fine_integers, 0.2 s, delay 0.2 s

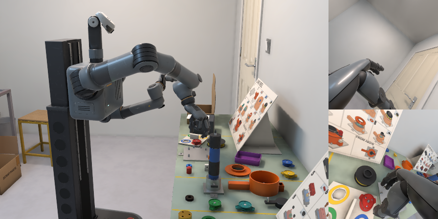R 533 9 71, -7 -1 -100, 87 -49 -6, 57, tips 17 9 124, 27 82 125, 6 83 125, -13 40 66. L 329 475 247, 72 69 3, 66 -68 -31, 96, tips 17 13 122, 29 -106 123, 6 -107 125, -18 -107 121. Base. Camera 709 -1410 582, -22 94 -27, 97 23 0
53266,908,7079,-26844,-15761,1000,5666,1696,935,12396,2679,8241,12487,560,8262,12504,-1311,4017,6633,32947,47532,24668,-17480,-3949,-15795,9600,1685,1263,12196,2906,-10597,12349,560,-10689,12459,-1799,-10702,12099,0,0,0

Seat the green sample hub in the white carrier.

55923,-7714,12374,-24798,-14591,1188,5673,1736,926,12400,2644,8268,12487,560,8286,12507,-1313,4020,6640,32969,47416,24711,-17476,-3942,-15784,9600,1683,1261,12197,2905,-10594,12350,560,-10686,12460,-1799,-10704,12098,-5,0,-5
